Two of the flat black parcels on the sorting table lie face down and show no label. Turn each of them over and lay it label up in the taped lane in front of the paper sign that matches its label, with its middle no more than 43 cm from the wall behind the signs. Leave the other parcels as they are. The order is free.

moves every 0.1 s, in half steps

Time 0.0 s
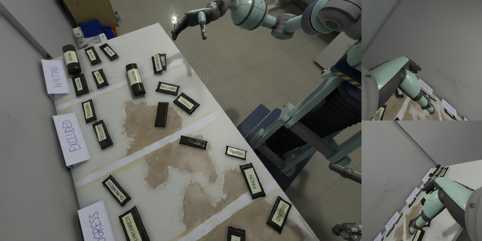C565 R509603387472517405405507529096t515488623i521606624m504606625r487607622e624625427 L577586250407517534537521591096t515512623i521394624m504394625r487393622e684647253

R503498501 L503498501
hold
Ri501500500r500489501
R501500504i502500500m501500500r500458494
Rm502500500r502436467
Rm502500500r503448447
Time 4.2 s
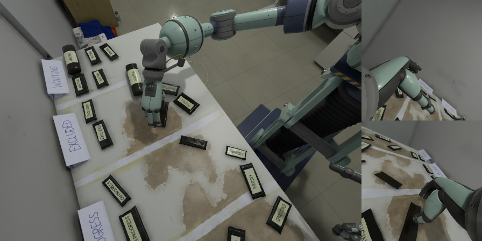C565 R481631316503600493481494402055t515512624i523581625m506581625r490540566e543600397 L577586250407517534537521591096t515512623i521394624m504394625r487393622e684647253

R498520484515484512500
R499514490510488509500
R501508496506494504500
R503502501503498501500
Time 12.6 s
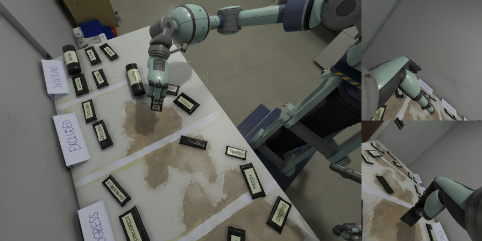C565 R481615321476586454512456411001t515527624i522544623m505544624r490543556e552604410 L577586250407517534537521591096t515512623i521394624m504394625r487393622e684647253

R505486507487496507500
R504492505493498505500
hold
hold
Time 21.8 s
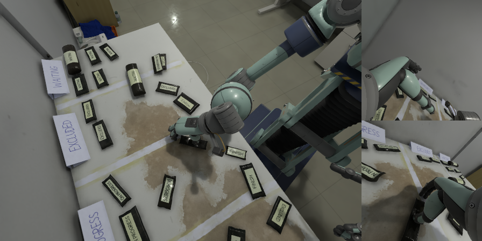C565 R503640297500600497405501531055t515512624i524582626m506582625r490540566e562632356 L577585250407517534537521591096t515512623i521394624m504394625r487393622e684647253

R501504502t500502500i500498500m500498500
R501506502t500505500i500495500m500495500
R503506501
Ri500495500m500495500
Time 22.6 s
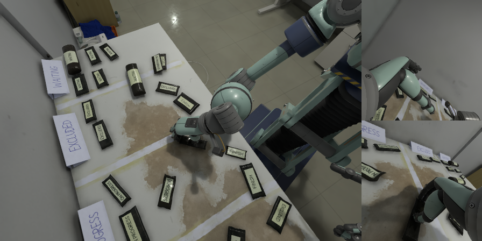C565 R504641297500600496405501531041t515515624i524570626m506572625r490540566e562633356 L577585250407517534537521591096t515512623i521394624m504394625r487393622e684647253

Rt500505500i500494500m500495500
Rt500506500i500493500m500495500
Ri500493500m500495500
Rt501502500i500493500m500495500
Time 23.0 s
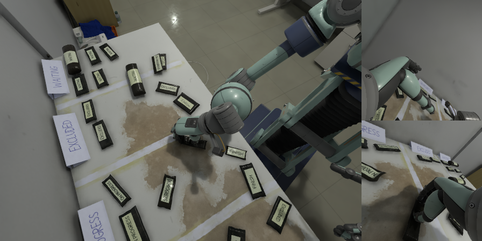C565 R504641297500600496405501531035t514515625i524564626m506567626r490540566e562632356 L577585250407517534537521591096t515512623i521394624m504394625r487393622e684647253

R501506502i500492499m500494500
Ri500491499m500494500
Ri499491499m500494500
Ri499492499m500494499
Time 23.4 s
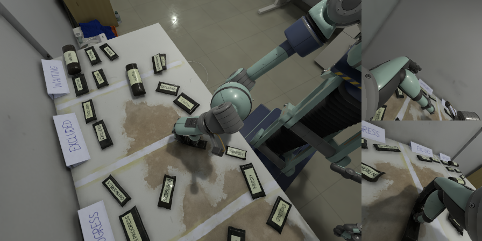C565 R503641297500600496405501531030t515514625i524556626m506561626r490540566e562632356 L577585250407517534537521591096t515512623i521394624m504394625r487393622e684647253

Ri499492499m500493499
Ri500493499m500493499
Ri500493499
Rm500494500
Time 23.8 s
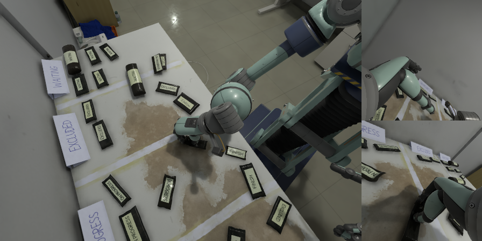C565 R503641297500600496405501531024t515513625i525550626m507555626r490540566e562632356 L577585250407517534537521591096t515512623i521394624m504394625r487393622e684647253

Rm500494500
Rm500494500
Rt500507500i499500500m500498499
Rt501516498i498496498m499495497r500500499
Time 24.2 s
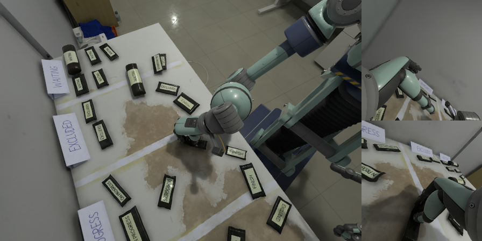C565 R503641297500600496405501531022t515514625i524549625m507551626r490540566e562632356 L577585250407517534537521591096t515512623i521394624m504394625r487393622e684647253

Rt501524496i497492497m499492495r500500497
Rt502528494i496489495m499490494
Ri497491496m499491495r500500497
Rt502520495i498493497m499493497r500500497
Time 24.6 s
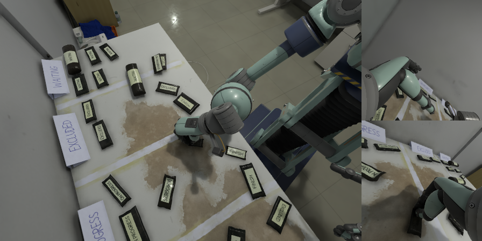C565 R503641297500600496405501531002t514526623i522543623m507544622r490541562e562633356 L577585250407517534537521591096t515512623i521394624m504394625r487393622e684647253

hold
Rt503519495m498494498r500500497
R501504502t503520495r500501497
R501502502t503521495i497495498
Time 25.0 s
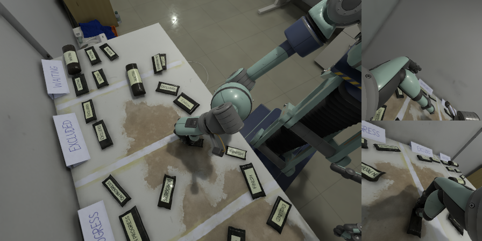C565 R503641297500600496405501531001t514527624i523543623m506543623r490541559e562633356 L577585250407517534537521591096t515512623i521394624m504394625r487393622e684647253

Rr500501498
R501502502t503521494r500501498
Rt503522494
R501500502501498502500r500501499
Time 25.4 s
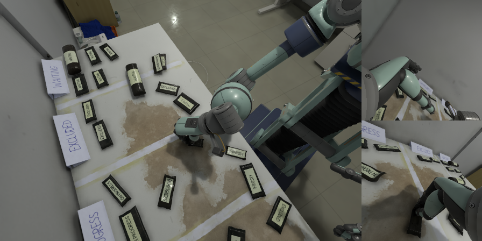C565 R503641297500600497405501531001t514527624i522543623m506543623r490542556e562632356 L577585249407517534537521591096t515512623i521394624m504394625r487393622e684647253

R503496501499494504500r500501499
R505490502500488506500
R507478502498480507500
R509466501499474509500
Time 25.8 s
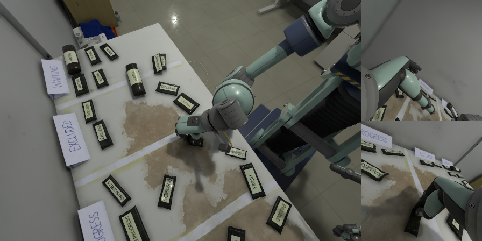C565 R504637297496600496402497520001t514527624i522543623m507543623r490543556e562633358 L577586249407517534537521591096t515512623i521394624m504394625r487393622e684647253

R509460501498470511500
R509464501498468513500
R508468499498466513500
R506474500498466511500
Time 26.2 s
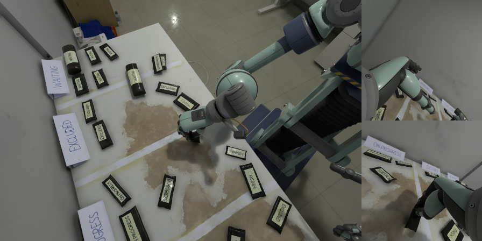C565 R505630296488599492401488495001t514527624i522543623m507543623r490543556e560632365 L577585250407517534537521591096t515512623i521394624m504394625r487393622e684647253

R507476502498466511500
R507480502498468511500
R505482502498468513500
R505484502498466513500e495490540
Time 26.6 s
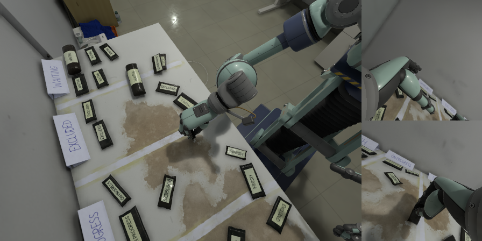C565 R506626296482597487407479471001t514527624i522543623m507543623r490543556e560631374 L577586249407517534537521591096t515512623i521394624m504394625r487393622e684647252

R505484502496466512500e493486541
R506484504498468511500
R505486502498468511500
R505486502498466511500
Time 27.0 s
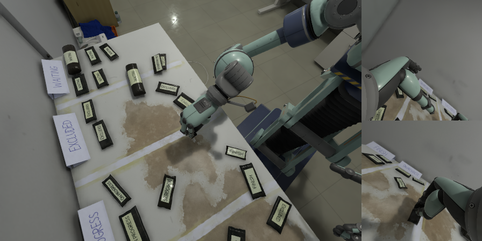C565 R507623296477595480419470449001t514527624i522543623m507543623r490543556e560628385 L577586249407517534537521591096t515512623i521394624m504394625r487393622e684647252

R505488502498466511500
R503488503496468512500
R503490503496468512500
R504488505498466513500
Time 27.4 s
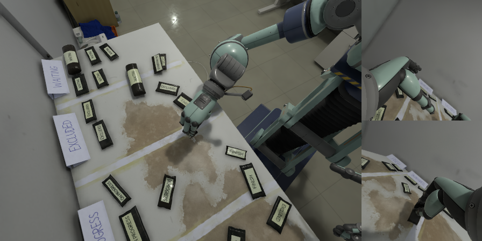C565 R507621296475593472438462431001t514528624i522543623m507543623r490543556e560624395 L577586249407517534537521591096t515512623i521394624m504394625r487393622e684647252

R504490505500466513500
R503490503498468511500
R503490503498468511500
R503490503498466511500
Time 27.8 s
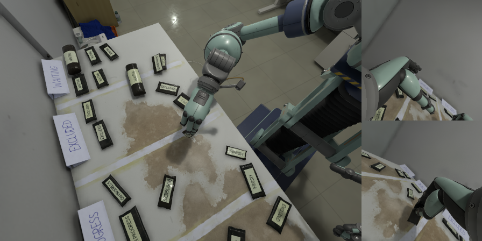C565 R507619296474590465461457419001t514528624i522543623m507543623r490543556e558617404 L577586249407517534537521591096t515512623i521394624m504394625r487393622e684647252

R503490503498466511500
R504490505498468511500
R504490505498468511500
R503490503498466511500
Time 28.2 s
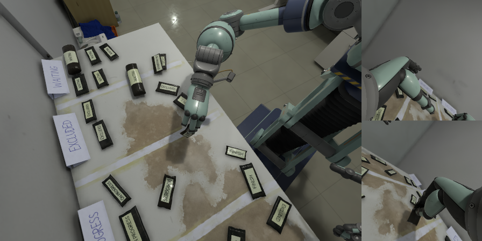C565 R508617296476587457486453413001t514528624i522543623m507543623r490543556e555609410 L577585250407517534537521591096t515512623i521394624m504394625r487393622e684647253

R501490504498466511500
R502490506498468511500
R504490505498468511500
R503490503498468511500
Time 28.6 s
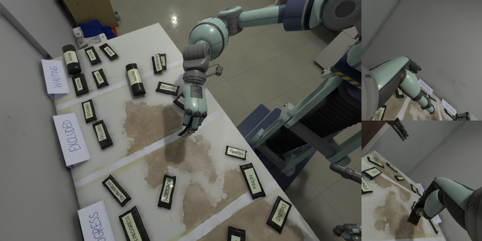C565 R508615296481584450512452413001t514528624i522543623m507543623r490543556e553605410 L577586250407517534537521591096t515512623i521394624m504394625r487393622e684647253

R503490503498470511500
R503492503500474511500
R503494503498480507500
R503494503499486504500
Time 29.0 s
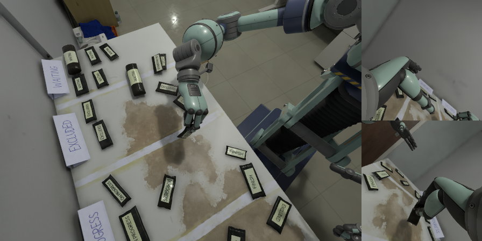C565 R508613296485582446531452418000t514528624i522543623m507543623r490543556e551607406 L577586249407517534537521591096t515512623i521394624m504394625r487393622e684647253

R503496503
hold
R503500503
hold
R498500505497502499500
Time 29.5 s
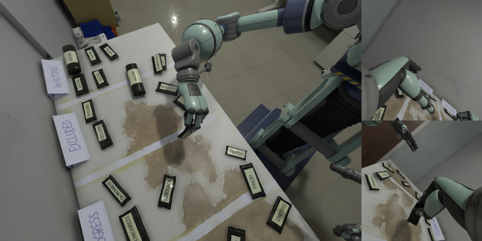C565 R508613296485583446532452418000t514528624i522543623m507543623r490543556e551607405 L577586249407517534537521591096t515512623i521394624m504394625r487393622e684647253

R484502508495506498500
R468504511494512494500
R452504515490518491500
R436508518486524490500
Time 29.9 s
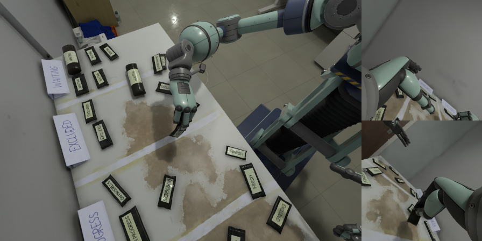C565 R499614298484580442521446419000t514528624i522543623m507543623r490543556e552609404 L577586249407517534537521591096t515512623i521394624m504394625r487393622e684647253

R428510519485526488500
R424510520485528488500
R423508521485528488500
R423508521485528486500
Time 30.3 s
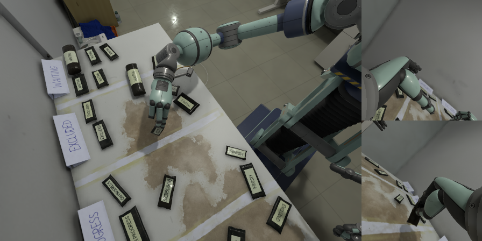C565 R481616301479575437498436423001t514528624i522543623m507543623r490543556e553613401 L577586249407517534537521591096t515512623i521394624m504394625r487393622e684647253

R424510518485528486500
R425514522485528488500
R431520527487528488500
R449530529492524490500
